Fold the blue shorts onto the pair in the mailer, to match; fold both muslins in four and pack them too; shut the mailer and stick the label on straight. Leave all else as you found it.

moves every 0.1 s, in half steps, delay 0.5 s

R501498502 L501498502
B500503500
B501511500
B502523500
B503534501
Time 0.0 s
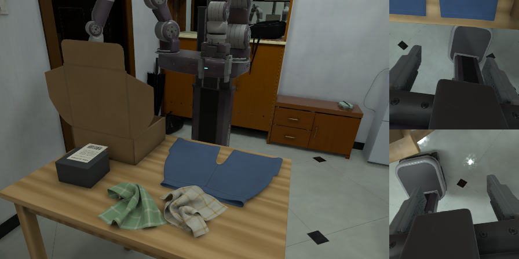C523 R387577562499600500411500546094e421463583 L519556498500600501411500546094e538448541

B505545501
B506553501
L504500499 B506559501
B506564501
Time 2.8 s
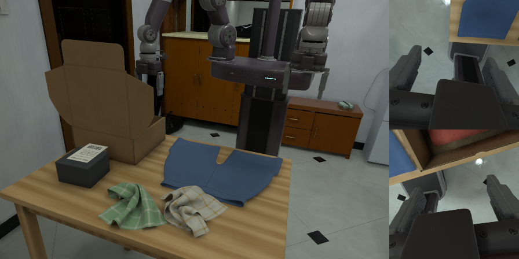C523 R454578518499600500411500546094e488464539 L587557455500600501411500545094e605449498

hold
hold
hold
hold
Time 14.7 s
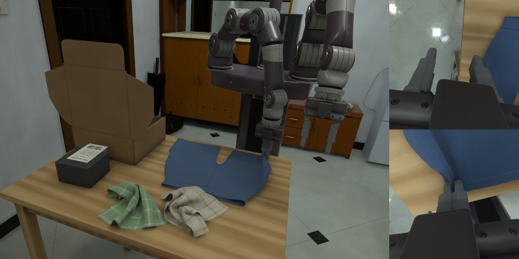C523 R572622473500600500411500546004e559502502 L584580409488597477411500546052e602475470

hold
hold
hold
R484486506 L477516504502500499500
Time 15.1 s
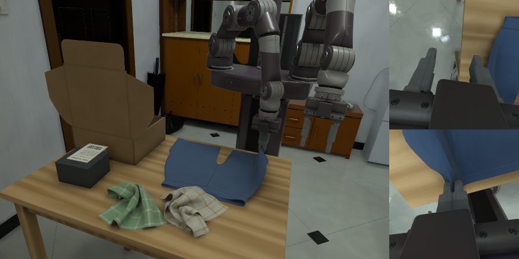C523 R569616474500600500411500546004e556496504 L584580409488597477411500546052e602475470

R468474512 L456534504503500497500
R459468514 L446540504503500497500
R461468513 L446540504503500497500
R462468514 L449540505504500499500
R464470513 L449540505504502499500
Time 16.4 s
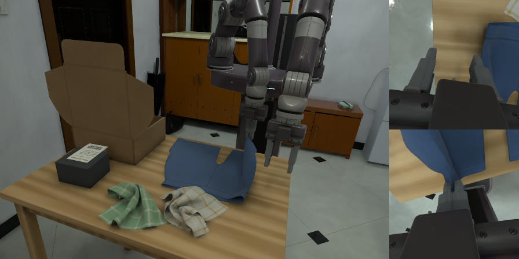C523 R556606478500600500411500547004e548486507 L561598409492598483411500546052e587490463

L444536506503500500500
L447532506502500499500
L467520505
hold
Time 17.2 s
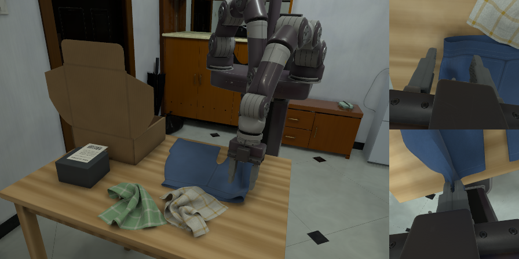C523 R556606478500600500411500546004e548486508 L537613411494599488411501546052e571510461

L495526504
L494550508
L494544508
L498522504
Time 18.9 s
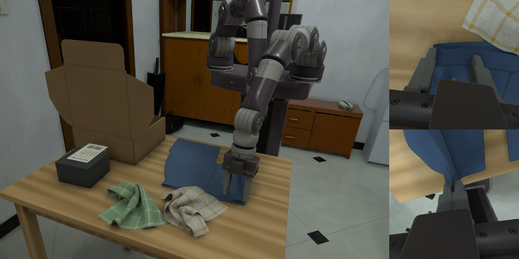C523 R556606478500600500411500546004e548486507 L536624412494599487411500546052e569519460

L501502502
L501504502
hold
L500500503
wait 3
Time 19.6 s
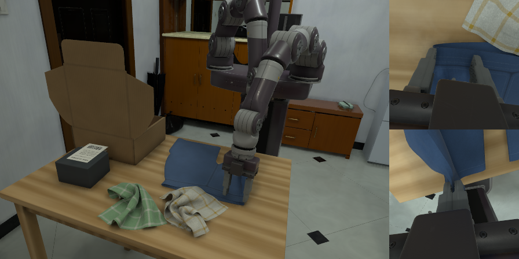C523 R556606478500600500411500546004e548486507 L536625412494599487411500546052e569520460

hold
L498502501
L498504501
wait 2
L501506502
L501508502
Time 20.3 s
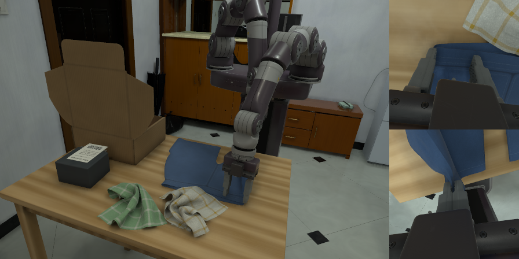C523 R556606478500600500411500546004e548486507 L536626412494599487411500546052e569521460

L500508503
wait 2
L500506503500500500493
L497504505500500500490
L494504505500500500490
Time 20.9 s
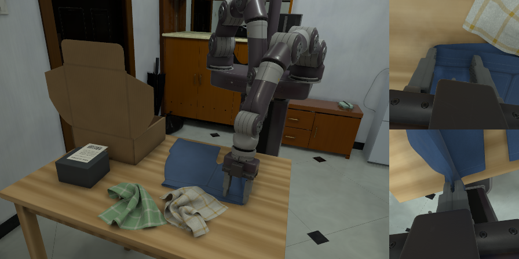C523 R556606478500600500411500546004e548486507 L536626412493599487411500546052e569521460

L492504507499500498490
L491504508499500498490
L491504508500500500490
L492504509500500500490
L492504509500500500490
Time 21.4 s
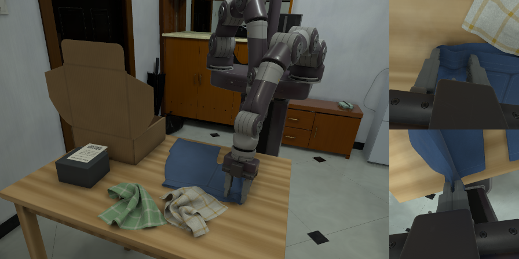C523 R556606478500600500411500547004e548486507 L535626412493599488411499546042e569521460

L492506509500502500492
L491506508500500500494
L491504508502500499495
L492506509
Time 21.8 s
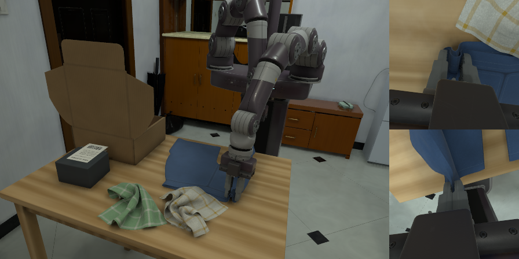C523 R556606478500600500411500546004e548486507 L533626413493599488411500546022e568522461

L495506507
hold
hold
hold
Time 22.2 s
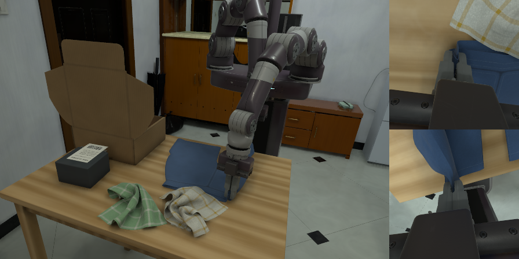C523 R556606478500600500411500546004e548486507 L532626414493599488411500546008e567522461

hold
R491486508499498498500 L488484510496498501500
R480472514497496497500 L477464517493496504500
R474466519498496494500 L472450519491496505500
R473468521499496496500 L473448518493496504500
R470472518497496497500 L473460515491496502500
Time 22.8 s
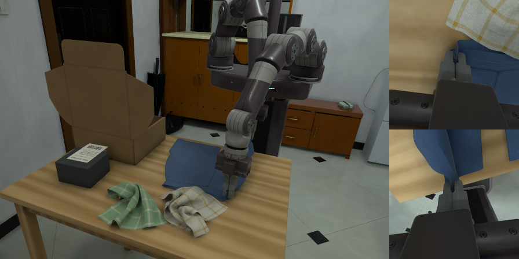C523 R556606478500600500411500546004e548486507 L531626414494599488411500546006e566522462

R466478516495496497500 L474476512492496499500
R466482516493496498500 L471482512492496499500
R465480517493496498500 L469482513492494499500
R465480517493496495500 L471482515492496499500
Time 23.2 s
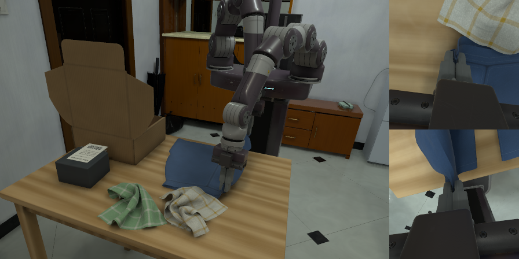C523 R552601480503600499410503544004e543480512 L526618417491598483410500544006e564513466

R465482517493494495500 L472482513490496498500
R460492521493494495500 L471488512489496499500
R456504522492496494500 L471498512490494501500
R453510522491496492500 L472502513492494499500
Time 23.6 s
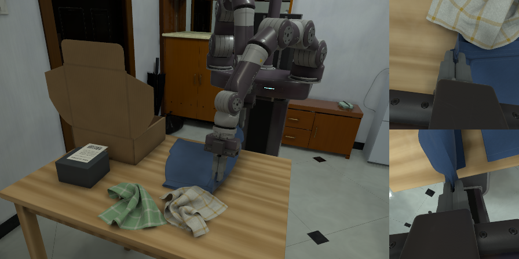C523 R546597483505600495409507541004e538476515 L521614419492597477409502542006e561511469

R451510523492494491500 L472502513490494498500
R451510523493492492500 L472502513490494498500
R453512522492494494500 L474502512492496499500
R460520518492496494500 L479506510492496499500
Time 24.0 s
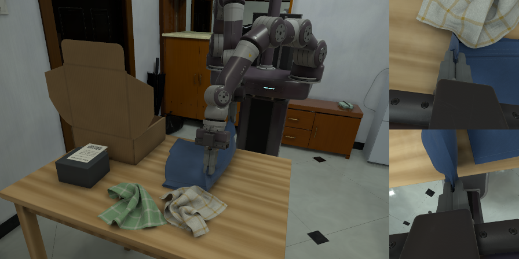C523 R536594487510599489408513537004e530474523 L514611422494595469408506537006e557511475

R465528517492496494500e470528508 L482508507493496498500
R468532515493498495500 L485510507494498500500
R466534513493498495500 L485510505494498500500
R465532514493498495500 L485510507493498498500
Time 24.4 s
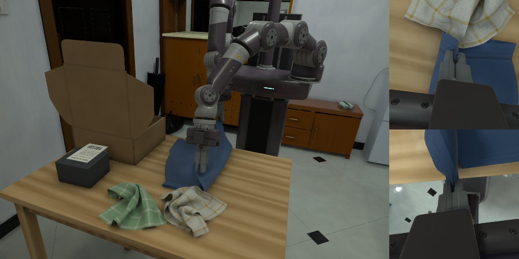C523 R526596492517597484408521532004e522478532 L507611424497593463406510533006e552515479

R466532516493498495500e467536505 L485508507493498498500e491514508
R468532515493498495500 L485510507496496498500
R469530513493498495500e462530496 L485510505496496498500
R482518510 L493506504
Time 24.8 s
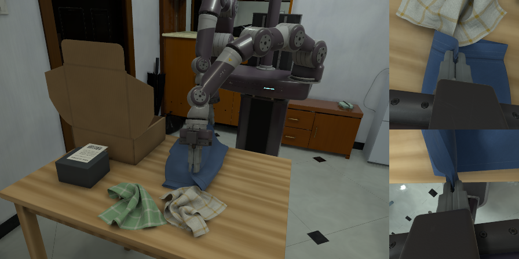C523 R517603495522595480408528529004e515486534 L503614426499591459405512530006e550520481

R495506504497500500500
hold
R504496502
hold
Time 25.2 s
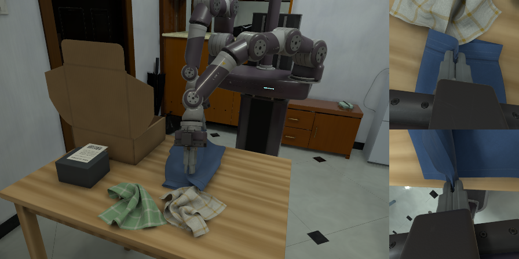C523 R510609498526593476409533526004e510492535 L500616427501590456405515528006e547524482

hold
R503498500 L502498499
R504498499
R504498499
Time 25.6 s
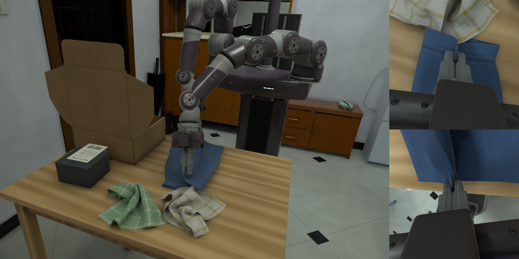C523 R508612499527593474409534525004e507494535 L499617427502589454405515527006e547526483

hold
L503498500
hold
R497502503497500500500 L501500502497500500500
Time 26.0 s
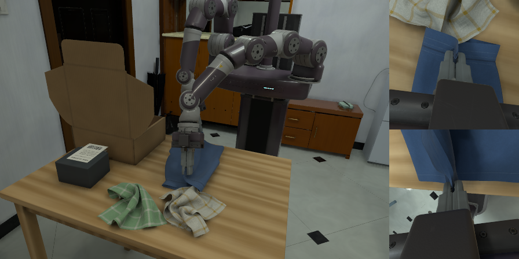C523 R508612499527593474409534525004e507494534 L499617427502589455405515527006e547526483

R488510505492502499500e484512503 L497504503496500501500
R481516508489502499500e480518507 L493508504494500502500e497506503
R478518511487504500500e479522513 L490508503494500505500
R478516511489504502500 L491508505494500505500
R479514510489504502500 L493506504494500502500
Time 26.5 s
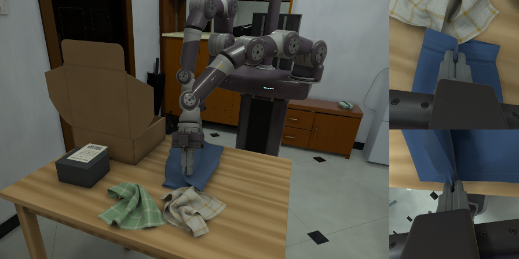C523 R508612499528592473410534525004e507494535 L499617427502589454405516527006e547526483

R481512508491502502515e478514505 L491504505495500504513
R481504508495502504500e479500497 L487500506498500507500e502514506
R482500507498502507520e490496501 L484500506498500510519e504512507
R484498509499500508500e500496506 L484500509499500511500
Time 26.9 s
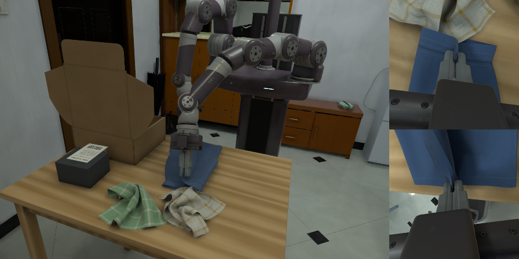C523 R503616500527590465410537524004e503499537 L496619428500587451404514526006e545528484

R485496510501500510518e500496506 L484496509501500510519
R484496509499502508500e497496505 L482496510501500510500
R484498509501502507519e495498504 L482498510501500510519
R484498509501500507500e495498504 L484498509501500510500
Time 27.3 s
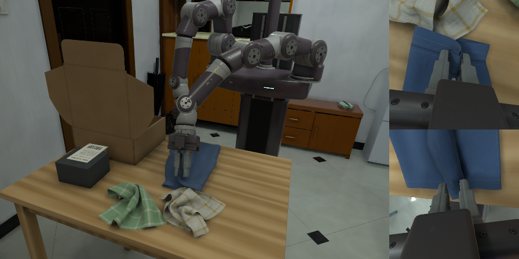C523 R498618502525589460410536524038e499500538 L493620429496586449404511525037e545531486

R482496510501500510500e498496507 L482496507501500510500
R479492513499502514500e505494512 L481494508501500510500
R476492512499502514500e507494515 L482492510501500510500
R476492512499500514500e507496515 L481492511503500510500
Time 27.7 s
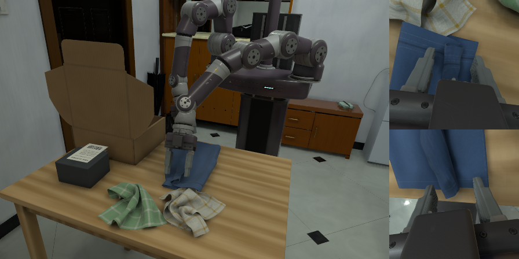C523 R494618504519590460408530524075e499499540 L489620431490585449403504525075e545531487

R485480510503502513500 L495482512505502506500
R501460510510502512500 L518462511507504502500
R515446508513502510500 L535446513508504501500
R519444507515502508500 L541442514509504498500
